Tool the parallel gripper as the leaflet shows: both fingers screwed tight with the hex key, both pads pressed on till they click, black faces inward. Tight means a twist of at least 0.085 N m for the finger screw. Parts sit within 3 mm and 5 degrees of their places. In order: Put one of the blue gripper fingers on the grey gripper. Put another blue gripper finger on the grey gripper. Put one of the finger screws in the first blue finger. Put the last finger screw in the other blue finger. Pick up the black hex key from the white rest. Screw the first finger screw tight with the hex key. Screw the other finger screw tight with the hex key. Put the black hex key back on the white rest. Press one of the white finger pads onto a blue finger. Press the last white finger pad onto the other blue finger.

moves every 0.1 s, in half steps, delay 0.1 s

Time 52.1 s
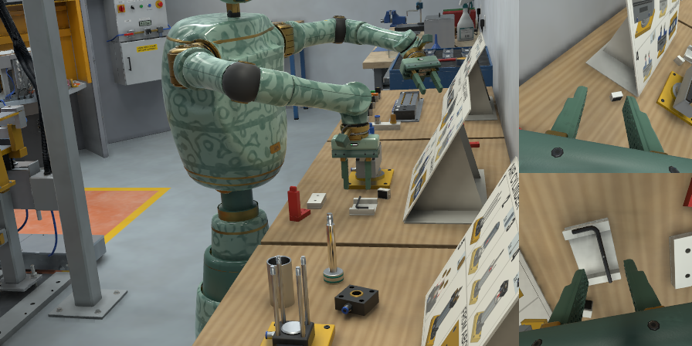C517 R548643672499600500403499526042e485566645 L619607778514556418402499482042e562565876

hold
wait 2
R500510503
R500522503
R500536503498498499500
R500542503
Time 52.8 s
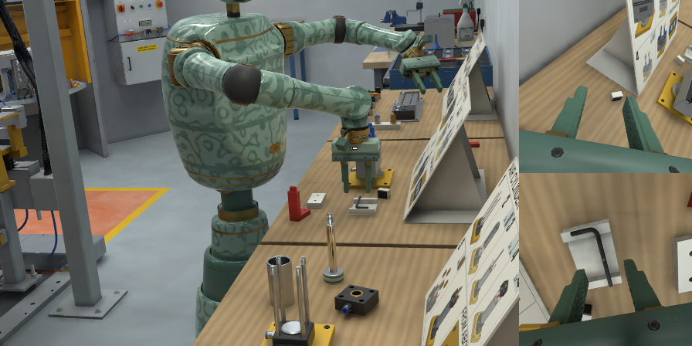C517 R548645672499600500403499526042e485568645 L619607778514556418402499482042e562565876

R500534503
R499520502
R500508500
hold
R499500502
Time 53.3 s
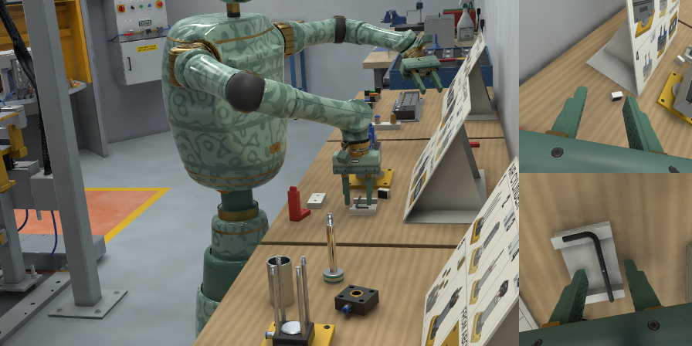C517 R548652673500600500403500525042e486572646 L619607778514556418402499482042e562565876

hold
R500500500501500498460 L498498499
R500500500501502498460 L493496487501506496500
R497500500500502500460 L486492469501516488500
L476488443504530478500
L466482420506542469500
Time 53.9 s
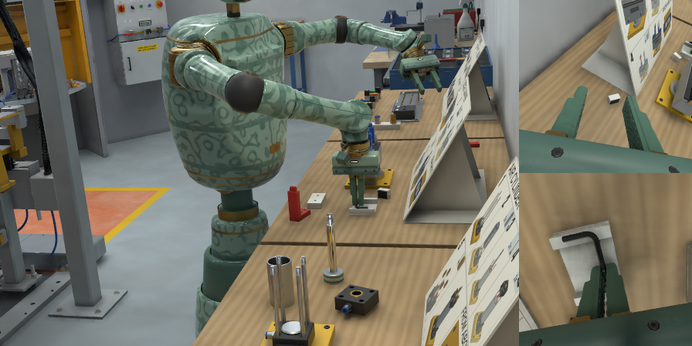C517 R548653673500600500403500526005e486572646 L617606774511556418401505491042e563565875

L456478407504548465500
R500496500 L450476405503552464500e545490442
R500488500 L444476409501552463500
R500478500501502498500 L439474409499552462500
R501466506503514500500 L435476414497552462500
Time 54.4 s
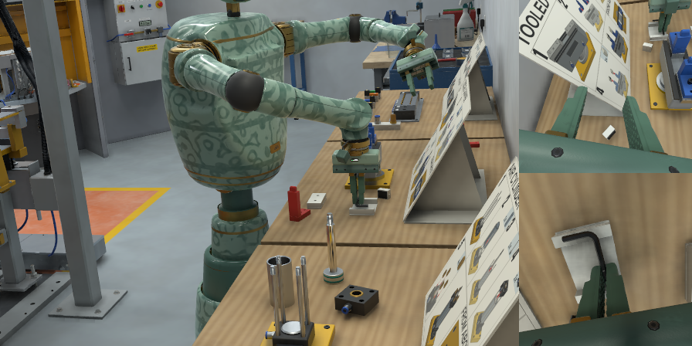C517 R548652673500600500403500526005e486571646 L605600752493557418411534531042e574563861

R503454510504530501500 L431474416494552462500
R508454519510552503500 L427476421491552463500
R512458527515574504500 L423474423491550463500
R514462531516588505500 L421472426488550463500e522494433
R514462531517592508500 L420472430485550463500e518494431
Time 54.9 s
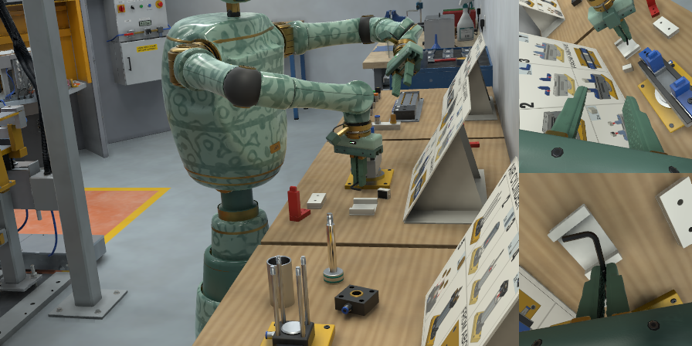C517 R550640677500600508425495566005e485569645 L584593728474558423457564564042e583564843

R514460531517594511500 L418472436484550465500
R514460531517592514500 L423472445485544468500
R511458531519592518500 L441478462487532477500
R509456530520592520500 L462486478491520485500
R509456530520590523500 L482494491495510494500
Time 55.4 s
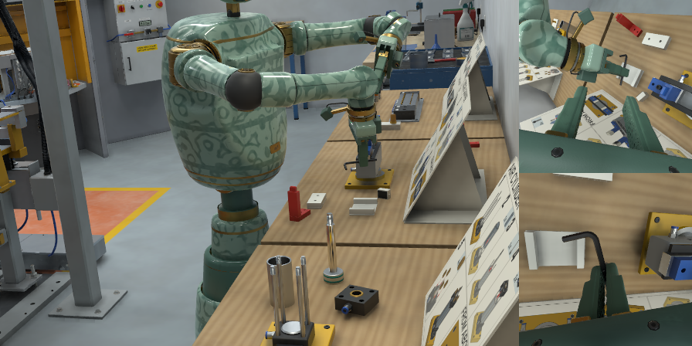C517 R554631684502597522494478597005e486571646 L567587714461558428500578563042e586563827

R508454532520588526500
R508452529521588529500 L500498500
R506450528521588532500
R506450528523586536500
R505450526523584538500
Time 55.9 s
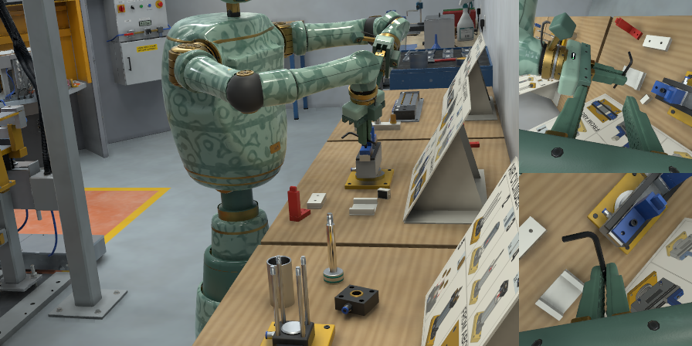C517 R556617693504591540578472555005e487572646 L565587713460557429505579561042e586563825

R503448525524582541500
R502444524524580544500
R500446523523574546500
R500450520521566544500
R501462516517550534500
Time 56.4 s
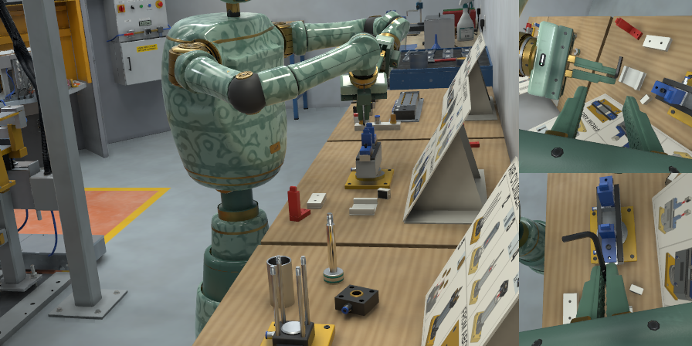C517 R557603699505583556599506484005e487573647 L565587713460557429505579561042e586563825

R500476510511532521500
R498488506507516511500
R499496502502504504500
hold
hold
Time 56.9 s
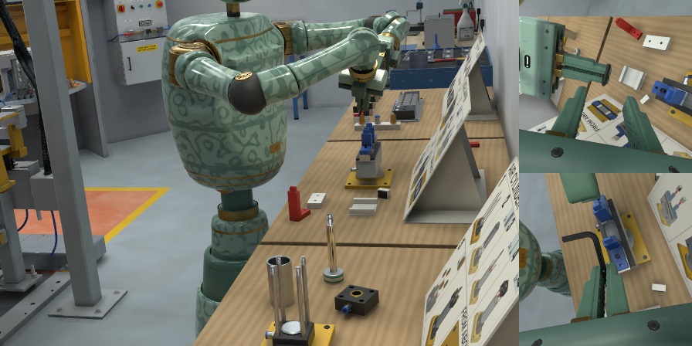C517 R557598701505579561591521465005e488573647 L565587713460557429505579561042e586563825

R497500500 L495504494
L491508485500502500500
L484516475
L480522467
L479524466
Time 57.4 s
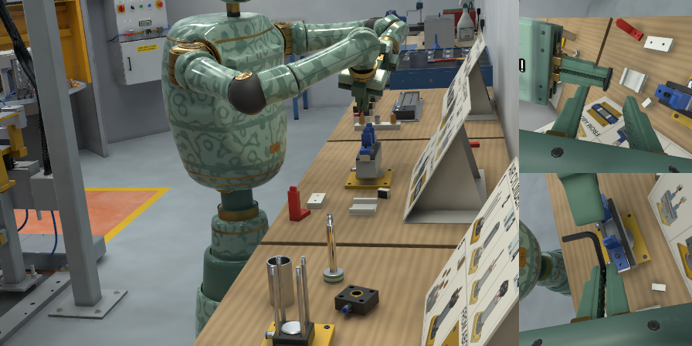C517 R557598701505579561591521465005e488573647 L562589709459557429506579561042e587564822

L482522471498502499500
L488516480
L493508489500500500500
L495504496
hold
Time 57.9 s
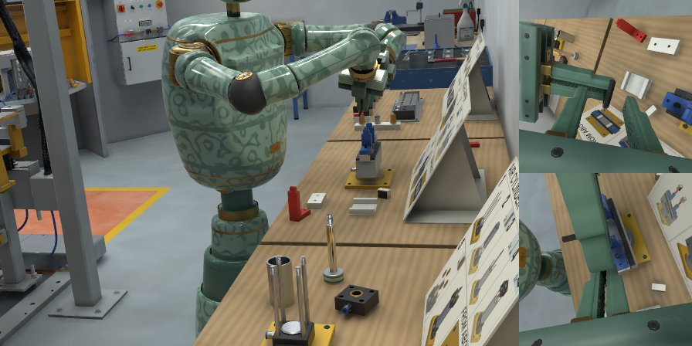C517 R557598701505579561591521465005e488573647 L559594703458557429506579561042e586566815

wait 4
L497498500
hold
L499498502
hold
hold
L498498499501500498460
L498498499501500498460
L498498499500500497466
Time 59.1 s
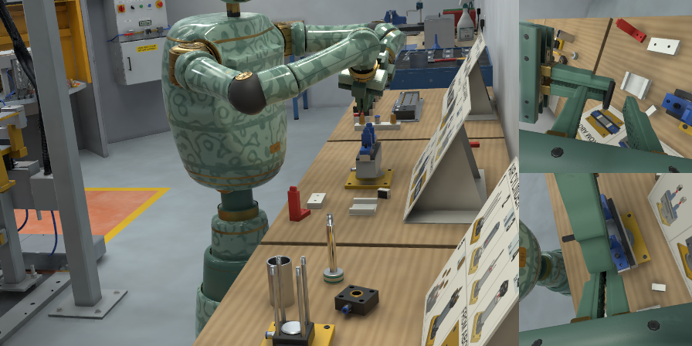C517 R557598701505579561591521465005e488573647 L559594703459558429507579561034e586566815

hold
hold
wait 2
R499500502500500500537
hold
hold
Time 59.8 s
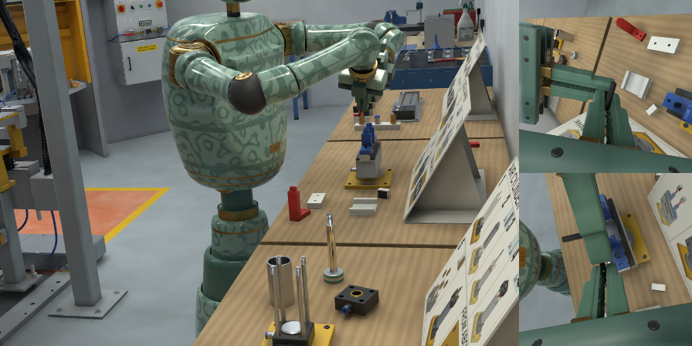C517 R557598701505579561591521465005e488573647 L559593703459558429507579561004e586566814

R497498500
R496490495
R498482486 L499500502
R497468475 L498502503505502494500
R494460462 L498506506513506487500
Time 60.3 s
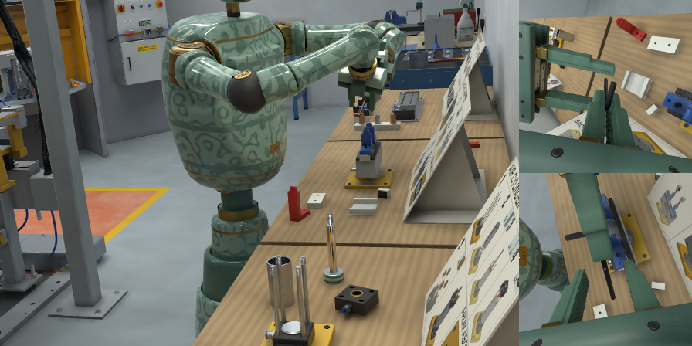C517 R557597700505579561591521465042e487572646 L559593703460558429507579561004e586566814

R490468444 L495514509522512474500
R486484426 L496522512531516463500
R479502413 L496526515538520458500
R476512410 L498526516542524459500e479432436
R480514428 L498528519545526459500e474434426
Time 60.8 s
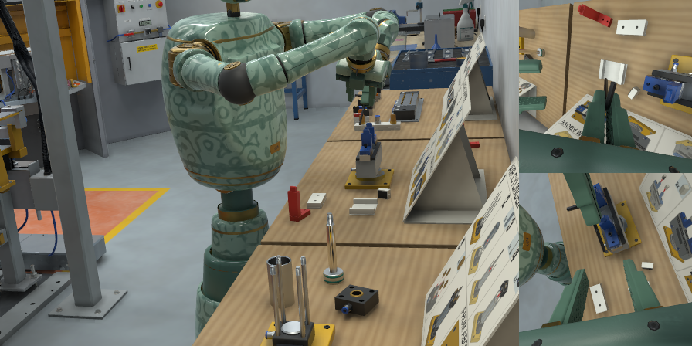C517 R554591683505579561591521465042e482566643 L558598706470580449533559573004e585554806

R486508456 L498526519545528462500e465444422
R492504481 L501522518544528466500
L501520516542526469500
R500498500 L500514513533520477500
L499508507521512486500
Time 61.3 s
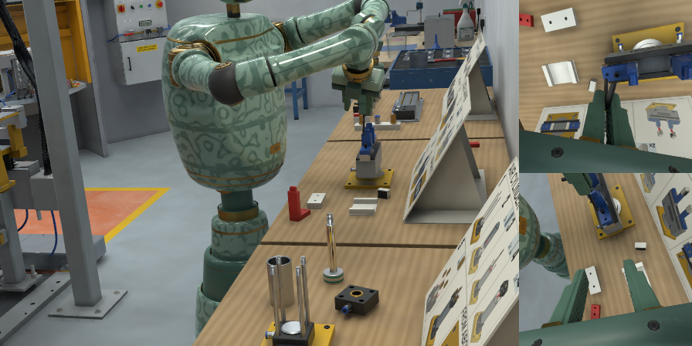C517 R551593672505579561591521465042e478566641 L559605710494599490565512575004e576541787

L499502504509506495500
hold
hold
hold
L501500498500460500500
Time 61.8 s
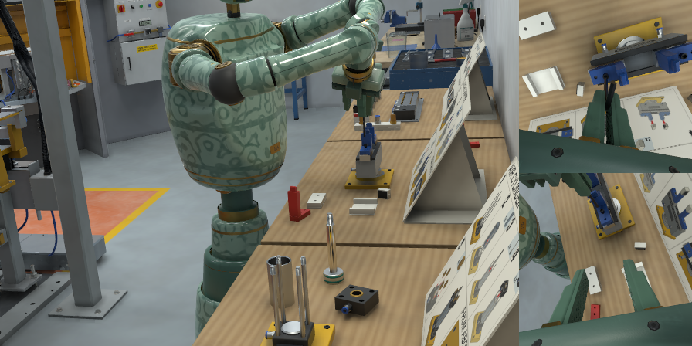C517 R551593672505579561591521465042e478566641 L559606711500600500570500571004e573540782

L501500498500420500500
L501498498500404500500
L500498500500404500500
L500498500500402500500
L500498500500410500500
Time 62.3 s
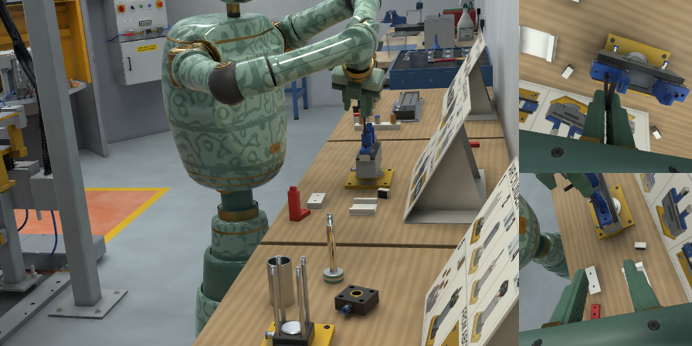C517 R551593672505579561591521465042e478566641 L559606711500600500512500599004e569533781

L499498502500444500500
hold
hold
hold
L500510503500510500500
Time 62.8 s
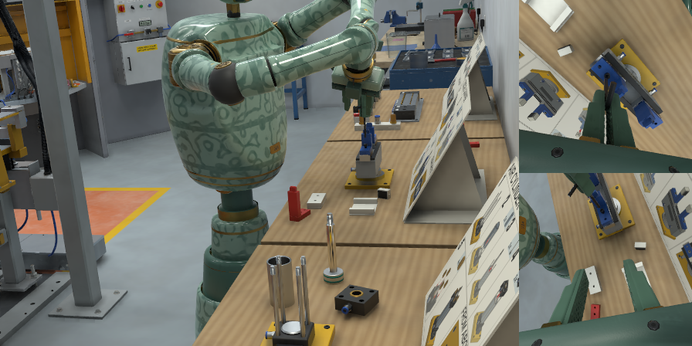C517 R551593672505579561591521465042e478566641 L559606711500600500469500595004e566528780

L498520506500518500500
L499522504500514500500
L500516503
L499512502
L499508502
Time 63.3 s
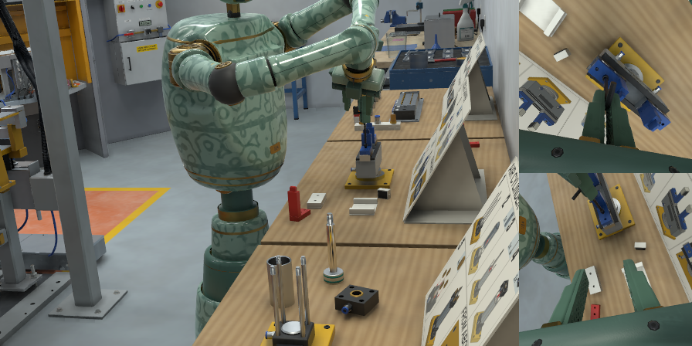C517 R551593672505579561591521465042e478566641 L559611712500600500478500598004e568531780

L499506502
L499504502
hold
hold
L499502502500546500500
L497502500500592500500
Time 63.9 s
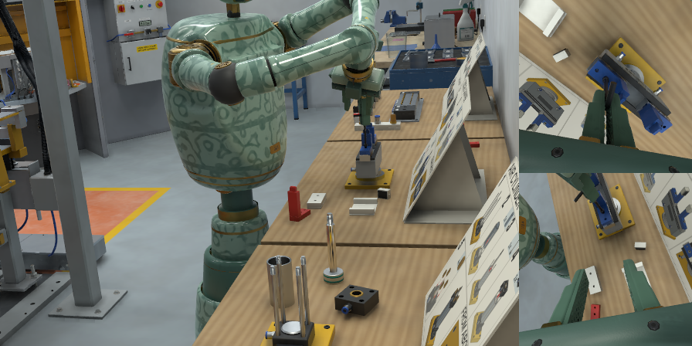C517 R551593672505579561591521465042e478566641 L559612711500600500478500597004e568532780

L499504502500610500500
L497504500500610500500
L497504500500610500500
L496504502500610500500
L498504503500610500500
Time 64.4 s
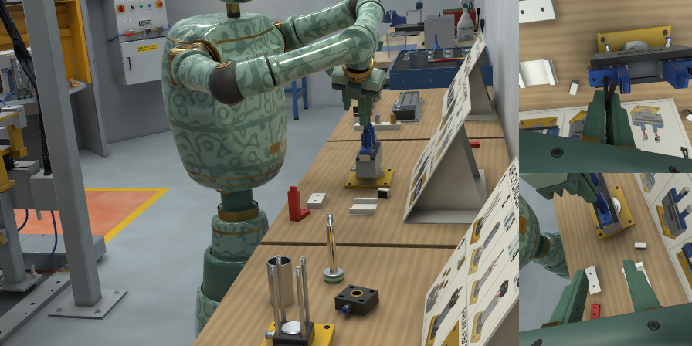C517 R551593672505579561591521465042e478566641 L559612711501600499558500582004e573542781

L498504503502612501500
L498504503502612501500
L498504503500612500500
L496504502500610500500
L496506502500610500500
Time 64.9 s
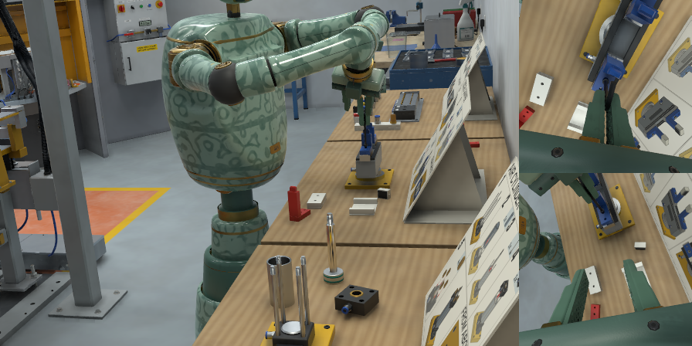C517 R551593672505579561591521465042e478566641 L559612711500600500600500494004e577553782

L496506502500612500500
L496506505500612500500
L496506505502612501500
L496506505502612501500
L496506505500612503500
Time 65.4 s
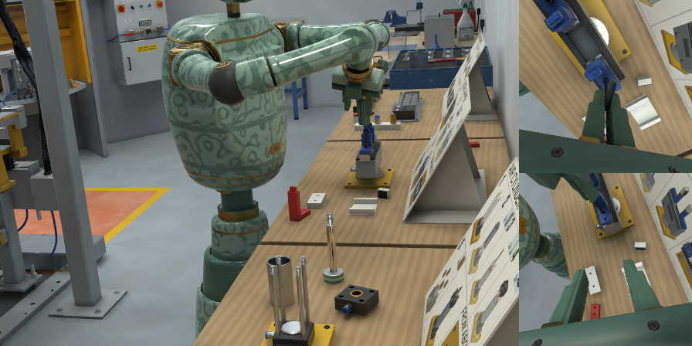C517 R551593672505579561591521465042e478566641 L559612711501600500538499407004e577563782

L496506505502612504500
L496506505503612502500
L496506505503610500500
L496506505503612500500e488544493
L499506504502612501500
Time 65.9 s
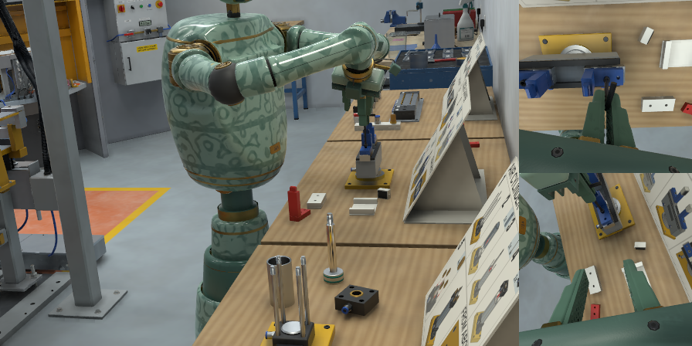C517 R551593672505579561591521465042e478566641 L559611711500600500441500419005e576572781

L500506503502612501500e491530495
L500508503500610500500e496516499
L499508502500610500500e499508502
L499508502500604503500e499510502
L499508502502566501500
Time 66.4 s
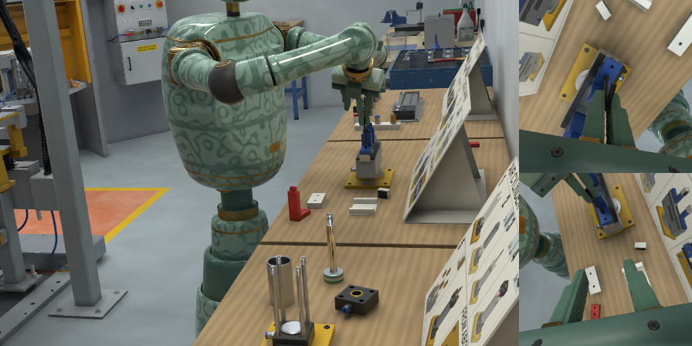C517 R551593672505579561591521465042e478565641 L559611712501600499400501509004e574578780

L497506500502526501500
hold
hold
L499494502500494503500
L500480500500486503500
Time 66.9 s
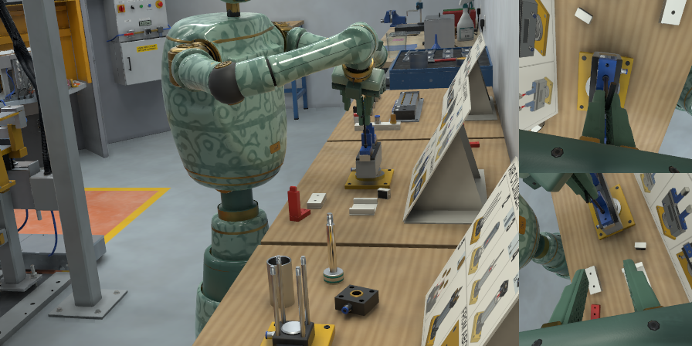C517 R551593672505579561591521465042e478565641 L559611712501600500407501537004e574578779

L498470499500478503500
L496474499500466500500
L497484500500436500500
L500494500500408500500
L500498500500392500500
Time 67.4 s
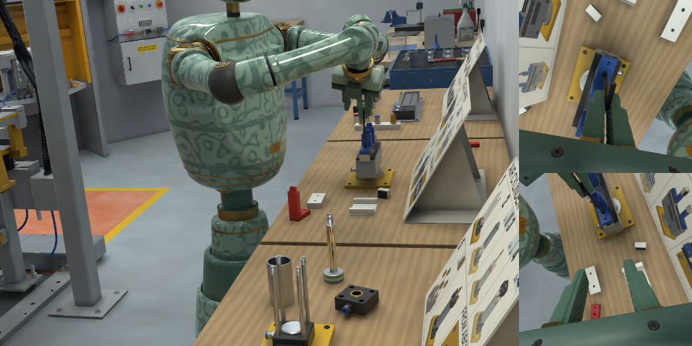C517 R551593672505579561591521465042e478565641 L559607711500600500400500507004e575571780

L500498500500390500500e505464506
L499498502500390500500
L499498502500390500500
L500498500500390500500
L500498500500390500500
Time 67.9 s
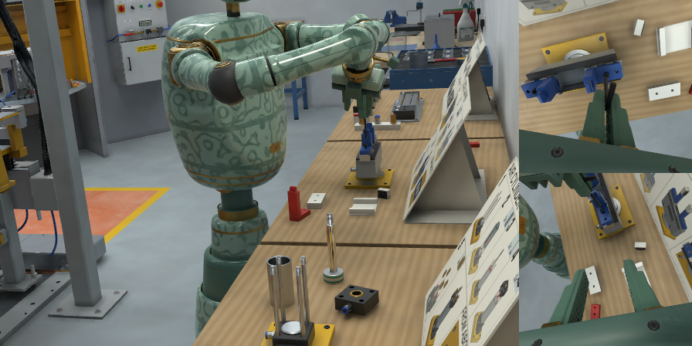C517 R551593672505579561591521465042e478565641 L559607711500600500441500419004e577560782

L502498501500390500500
L500498500502390501500
L500498500502390501500
L499498502500390500500
L499496502500390500500
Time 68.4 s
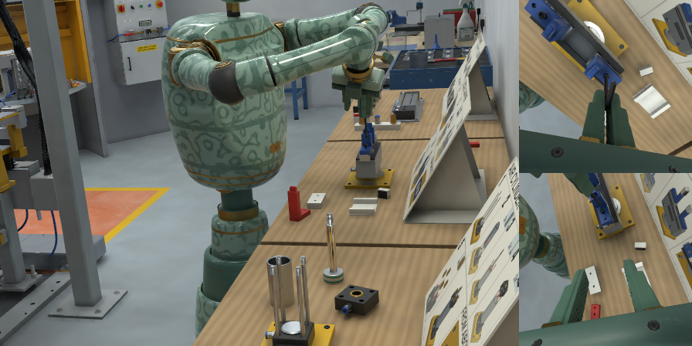C517 R551593672505579561591521465042e478565641 L559607711500600500539500408004e576549782

L499496502499390502500
L500498500499392502500
L498498499500392503500
L500498500502392501500
L500498500500390500500
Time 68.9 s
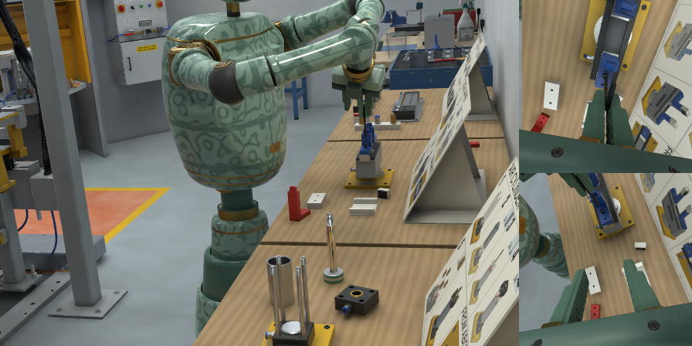C517 R551593672505579561591521465042e478565641 L559607711500600499597500475004e572538782

L500498500500390500500
L500496500499398502500
L500496500499436502500
L499498502500478500500
L499500502500496500500
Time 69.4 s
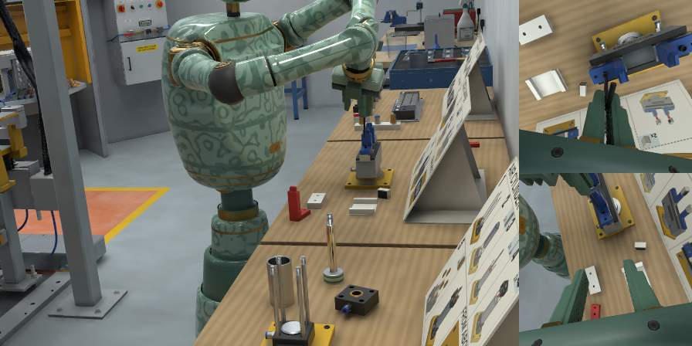C517 R551593672505579561591521465042e478565641 L559606711500600499575500566004e567529781

hold
hold
L498498499500460497500e494494498
L498498499498418496500e489488494
L500500500498404496500e494494495
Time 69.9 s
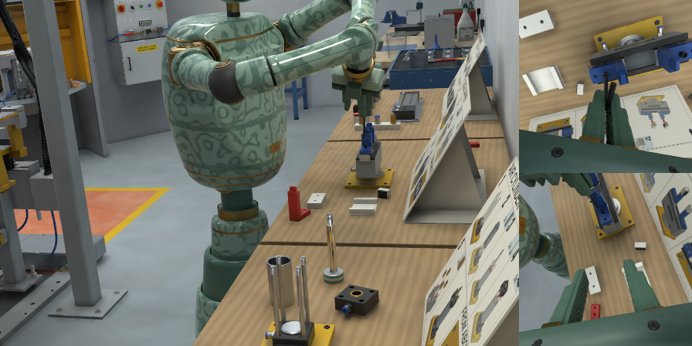C517 R551593672505579561591521465042e478565641 L559606711501600499564500577004e567529781

L500500500498404499500e496498495
L499500502500404500500e495498494
L499498502502410501500
L499498502500444500500
hold
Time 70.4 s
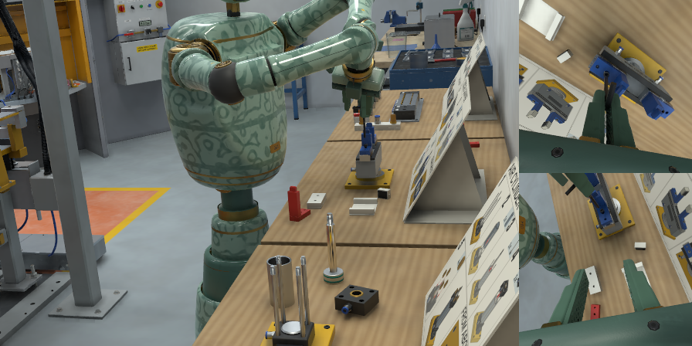C517 R551593672505579561591521465042e478565641 L559607711503600501482499598004e564527779

L499498502500496500500
hold
hold
L499510502500502500500
L500518503
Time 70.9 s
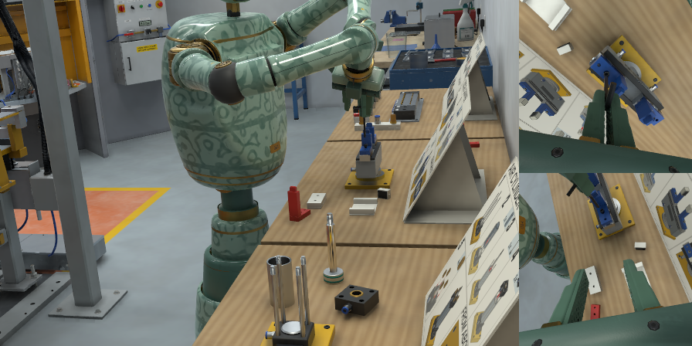C517 R551593672505579561591521465042e478565641 L559606711503600501472500596004e564526779

L500520503
L500516500
L499512502
L499510502500508500500
L499506502500546500500
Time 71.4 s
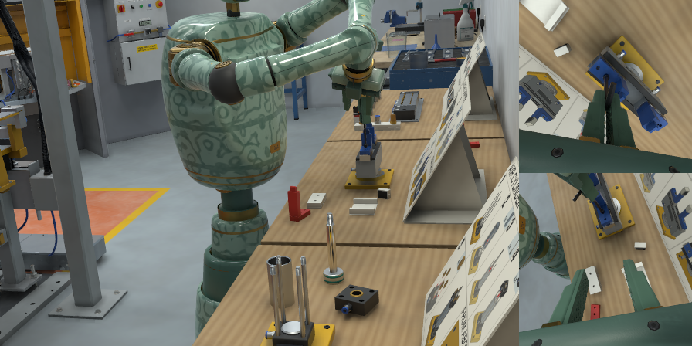C517 R551593672505579561591521465042e478565641 L559611711503600501473499596004e565528778

L499502502500586500500
L499502502500606500500
L498502503500610500500
L498502503502610501500
L498502503502610501500
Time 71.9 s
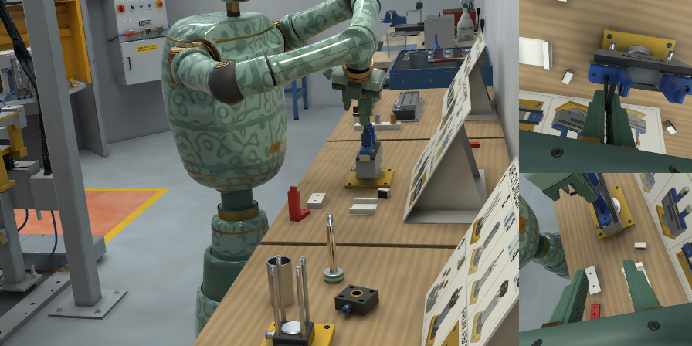C517 R551593672505579561591521465042e478565641 L559612711504600498545500589004e571536781

L498502503502610501500
L499502504500610500500
L499502504501610498500
L499502504501608498500
L498502503501610498500
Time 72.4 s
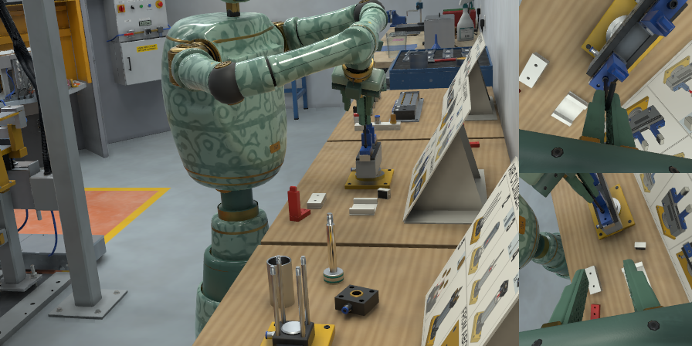C517 R551593672505579561591521465042e478565641 L559612711500600496600500508004e576548784

L498502503500610500500
L498502503502610501500
L498502503502610501500
L498502503500608500500
L498502503500608500500
